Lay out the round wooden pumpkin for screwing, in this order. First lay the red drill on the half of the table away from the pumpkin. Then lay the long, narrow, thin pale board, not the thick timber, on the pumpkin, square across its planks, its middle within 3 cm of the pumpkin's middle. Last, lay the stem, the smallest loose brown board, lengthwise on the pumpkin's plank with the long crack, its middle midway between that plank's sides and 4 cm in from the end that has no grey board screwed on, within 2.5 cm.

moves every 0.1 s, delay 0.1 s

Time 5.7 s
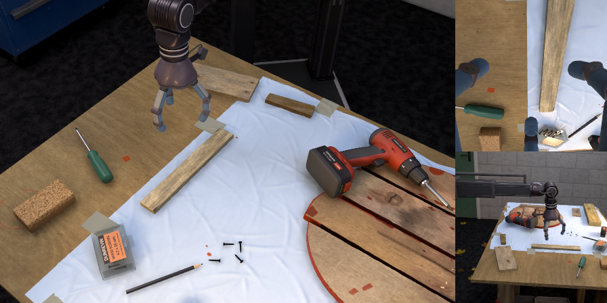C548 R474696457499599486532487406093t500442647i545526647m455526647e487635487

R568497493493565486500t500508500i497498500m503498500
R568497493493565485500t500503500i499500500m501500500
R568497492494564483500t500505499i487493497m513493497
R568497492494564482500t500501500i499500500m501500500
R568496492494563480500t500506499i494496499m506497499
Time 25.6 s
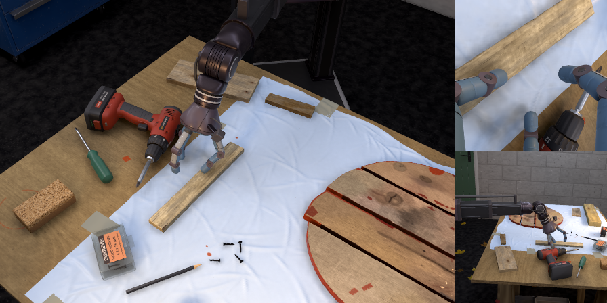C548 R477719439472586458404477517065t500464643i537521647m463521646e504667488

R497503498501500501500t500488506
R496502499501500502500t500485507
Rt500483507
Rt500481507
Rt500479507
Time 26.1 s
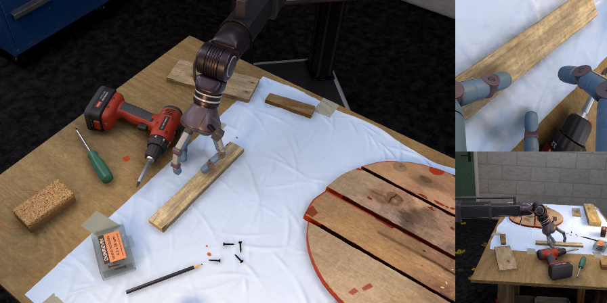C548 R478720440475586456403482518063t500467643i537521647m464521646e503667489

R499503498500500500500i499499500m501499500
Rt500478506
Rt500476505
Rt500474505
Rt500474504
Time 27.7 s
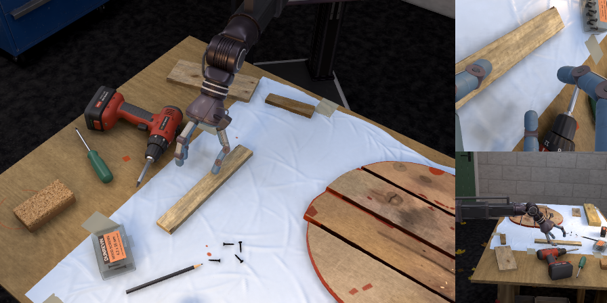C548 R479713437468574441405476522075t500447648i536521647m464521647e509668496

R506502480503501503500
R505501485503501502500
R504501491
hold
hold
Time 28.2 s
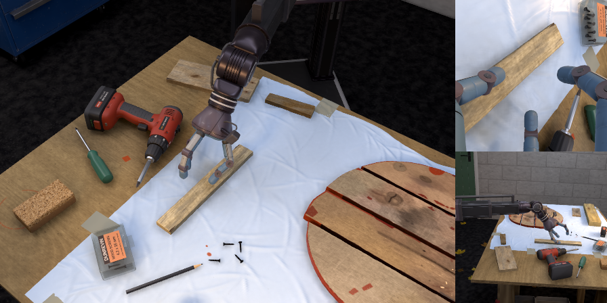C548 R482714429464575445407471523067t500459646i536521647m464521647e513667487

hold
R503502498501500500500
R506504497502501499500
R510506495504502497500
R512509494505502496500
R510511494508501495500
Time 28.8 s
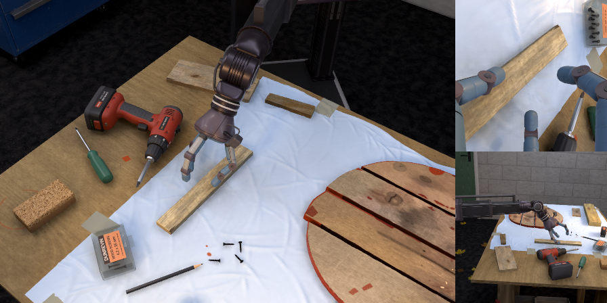C548 R483715428464577447407472523067t500459646i536521647m464521647e514667484

R506513495510501495500
R502513496510500496500
R500511497509500496500
R500508498507500497500
R500505499506500498500
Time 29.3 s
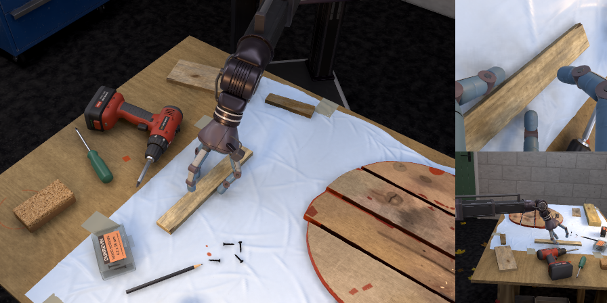C548 R486720426468585457405475521067t500459646i536521647m464521647e514668476

R500503500
hold
hold
hold
Rt500505500i495497499m505497500
Rt500511500i490494499m509494500
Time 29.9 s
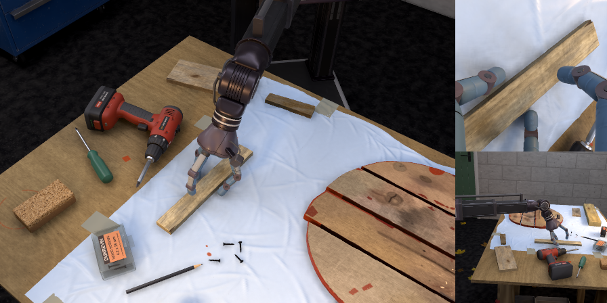C548 R486721426470587462405476519067t500459646i536521647m465521646e513667473

Rt500511500i489494500m510494500
Rt500511500i490494500m510494500
Rt500502500i499500500m501499500
Rt500502499i498499499m504497498
Rt500505497i495497497m509493496
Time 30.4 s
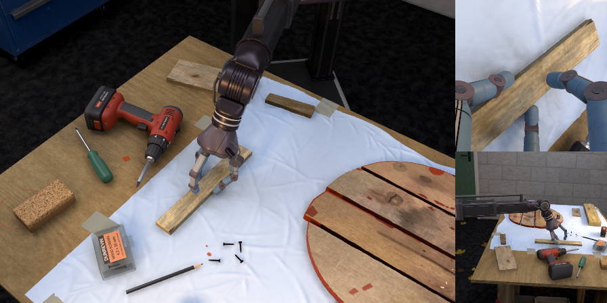C548 R486721426470587462405476519045t500470647i524514647m473517648e513667474

Rt500506497
Rt500509498i493496498m510492497
Rt500509498m508491497
hold
hold
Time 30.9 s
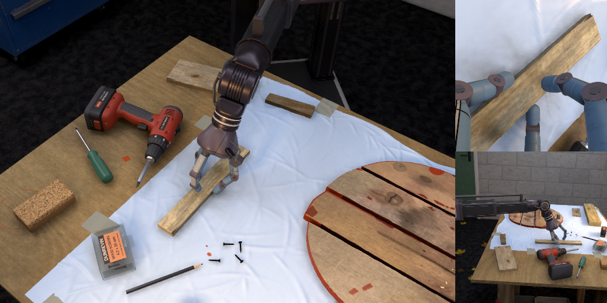C548 R486721426470587462405476519038t500470646i518510644m475517646e513667474

hold
R500498500m507489497
R500491500e499491500
R500482500e500482500
R500473500e500475501
R500469500e500472501
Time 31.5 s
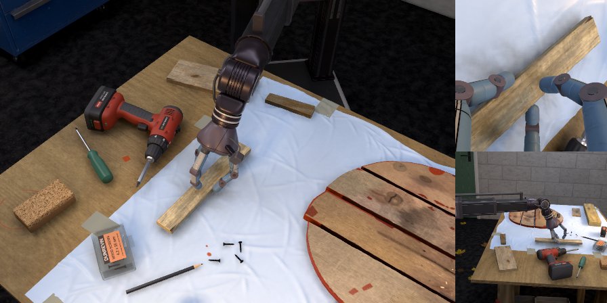C548 R486718426470587462405476519038t500470646i517510643m474517647e513665473

R500472500e500472500
R500480500e499480499
hold
Rm507489496
hold
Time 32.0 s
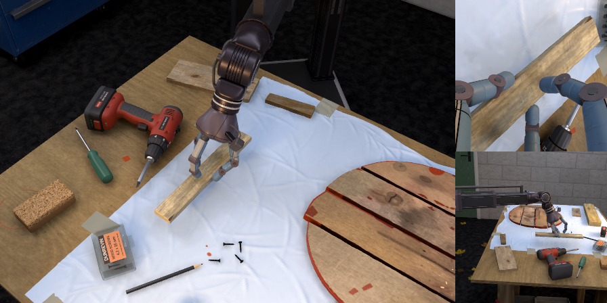C548 R486709426470587462405476519038t500470646i517510643m474517647e513655473

hold
R510500497
R521500493
R537500487
R547499483
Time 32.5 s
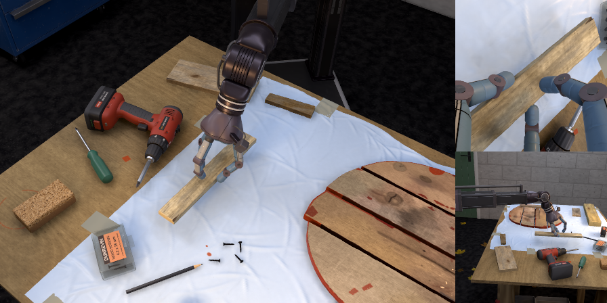C548 R490709425470587462405476519038t500470646i517510643m474516647e515655473

R557499480
R563499478
R567500477499500500500
R568500477m506489496
R569500477
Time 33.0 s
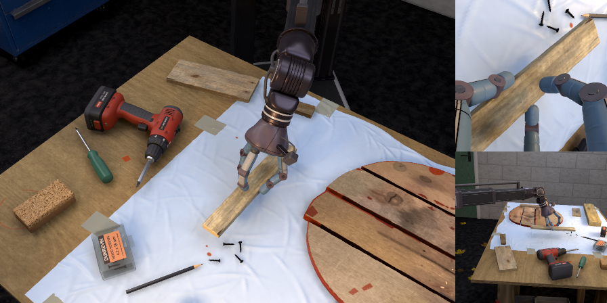C548 R514709417469587462405475520038t500470646i517510643m474516647e535655466

R568499477
R569499476
R568499476
R569500476500499500500
R568500476
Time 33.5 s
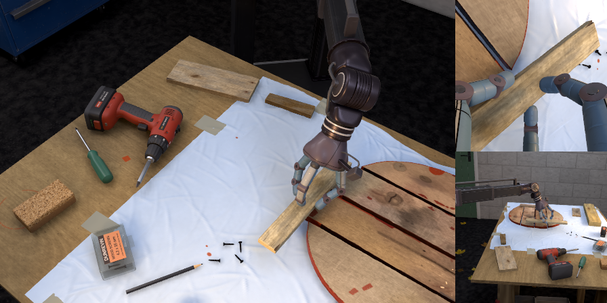C548 R543709407469587461405475520038t500470646i517510643m473515647e560655457

R568500476
R568500477499500500500
R568499477
R569499477
R569499476
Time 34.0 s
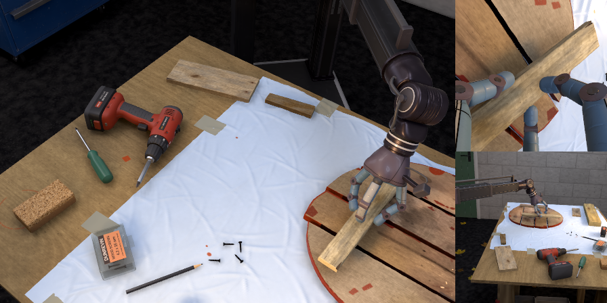C548 R571709397469587460405475519038t500470646i517510643m473515647e585655447

R567500476
R560500479
R552500482
R539500487
R528500490
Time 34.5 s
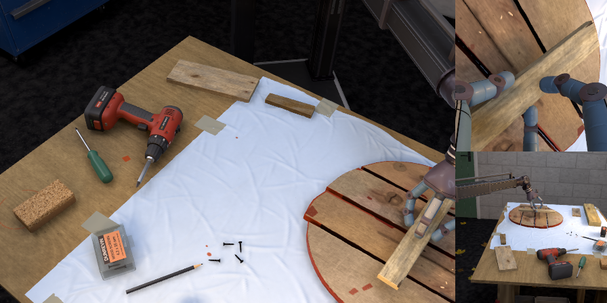C548 R597708389469587460405475520038t500470646i517510643m473515647e608655438

R516500494
hold
hold
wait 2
R500505500e501506501
R500513500500500501500e501514501
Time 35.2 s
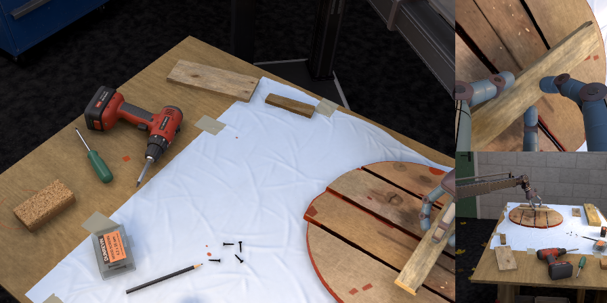C548 R603708387469587460405475519038t500470646i517510643m473515647e615655435

R500521500e501522501
R500525500e501526501
R500522500e500523501
Re500514501
hold
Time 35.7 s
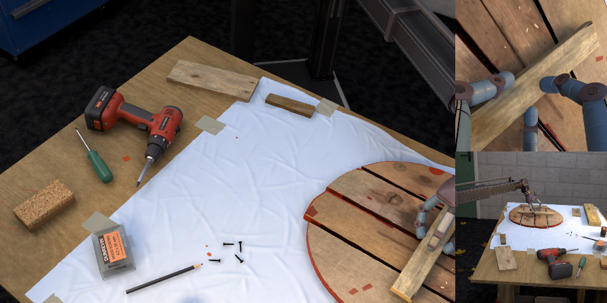C548 R602717387469586460405474519038t500470646i517510643m473515647e615663435

hold
hold
R500500500t500504499m504495499
Rt500499500m501500500
Ri501501500m499500500
Rt500499500i502501500m499501500
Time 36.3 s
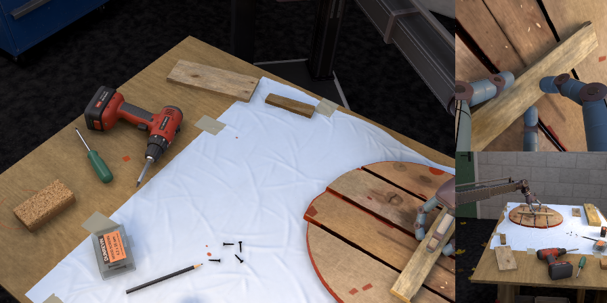C548 R602717387469586460405474519039t500469647i517510643m472516647e615664435

Rt500498499i503502500m498501499
Rt500497500m497501500
Rt500492500i512507502m493504500
Rt500494500i513507502m495503500
Ri512507502m497502500
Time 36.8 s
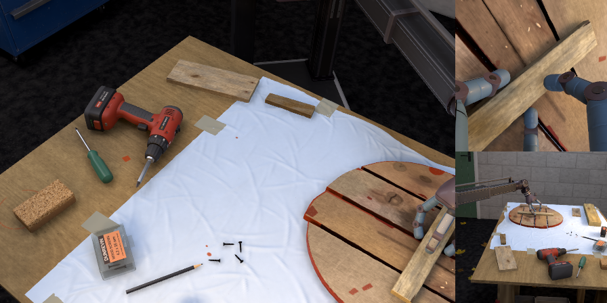C548 R602717387469586460405474519053t500463647i524514645m467519647e615664435

Rt500499500
Ri504502501
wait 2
R500498500
R500491500e500492501
R500482500e500483501
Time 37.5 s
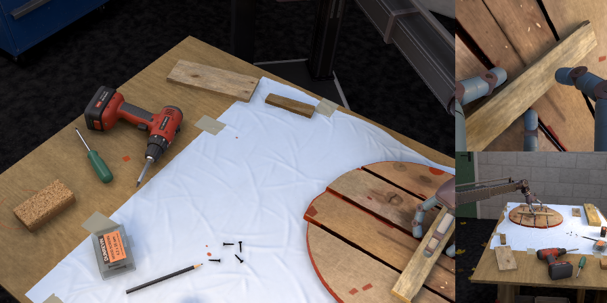C548 R602717387469586460405474519063t500461647i534519646m465520647e615664435

R500475500e500475502
R500473500e500473501
R500478500e500479501
hold
hold
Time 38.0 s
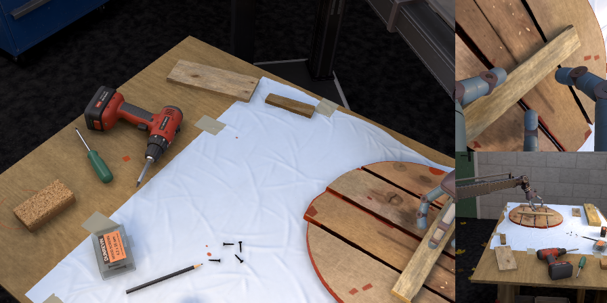C548 R602708387469586460405474519063t500461647i534519646m465520647e615655435

hold
R495502509502496500500t500501500m501499500
R490504518504492500500
R483506531507487500500
R477507539509483500500
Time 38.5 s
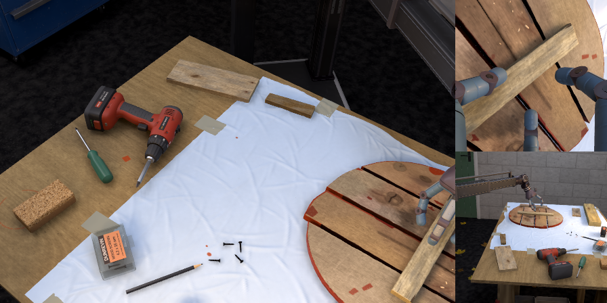C548 R601708389470587461405474516062t500461647i534519646m466519647e614654437

R472508548511479500500
R469509553511476499500
R468509557511474498500
R467508558511473498500
R467506558510473498500
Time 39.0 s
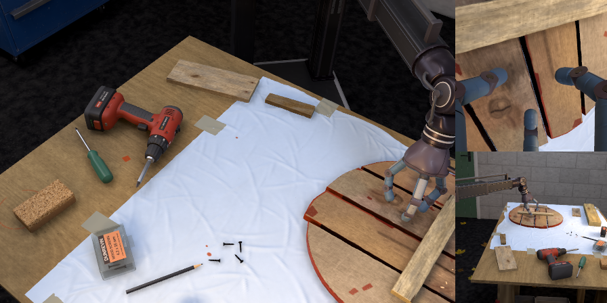C548 R591711408481592466405475484062t500461647i534519646m466519647e598654453

R467505558508473497500
R467504558507472496500
R466504558506472496500
R466503558504471496500
R466502559503471495500
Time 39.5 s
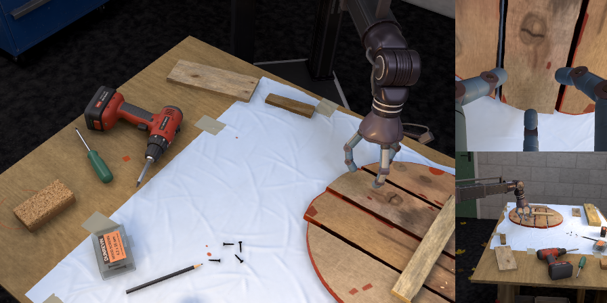C548 R577713432497596473418483445062t500461647i534519646m466519647e577654474

R467500559502471495500
R467499559501471495500
R467498558499472495500
R466497558498472494500
R467496558496472494500
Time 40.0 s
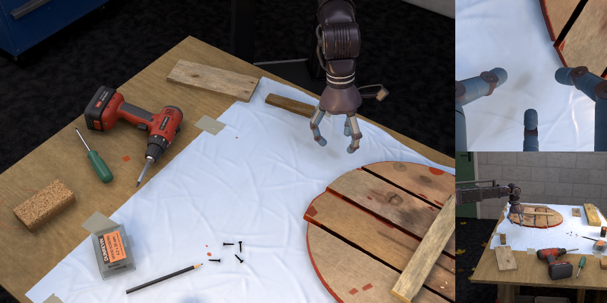C548 R564714457514596478446489416062t500461647i534519646m466519647e556654496

R467495558495472494500
R467494558493472494500
R467493557493473494500
R470493552492476494500
R475493544493480495500
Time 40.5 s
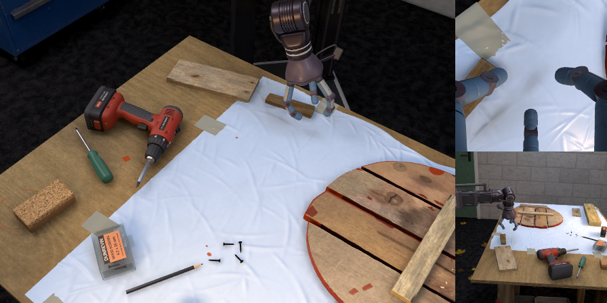C548 R550711481532593480481485403062t500461647i534519646m466519647e537654518

R482495534494485496500
R487496524496489498500
R492498514497493499500
hold
R499500501500499500500
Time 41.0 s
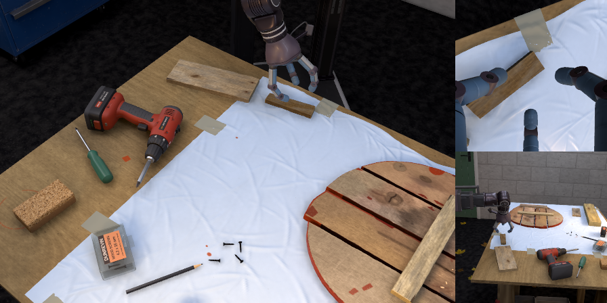C548 R542709495541589480502477403062t500461647i534519646m466519647e526654531

hold
hold
R500500500
R500502500
R500509500e500509500
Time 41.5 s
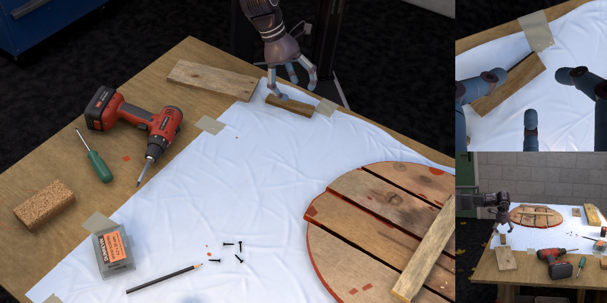C548 R542709495541589480503477403062t500461647i534519646m466519647e526654531

R500518500e500518500
R500527500e501525499
R500531500e501528499
R500529500e500529500
R500522500e499522500
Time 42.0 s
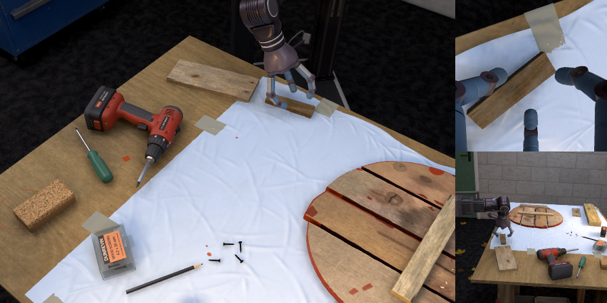C548 R542717495541589480503477403062t500461647i534519646m466519647e526661531

hold
hold
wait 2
Rt500504500i496498500m503497500
Rt500509500i492495500m508494500
Rt500511500i490494500m510493500
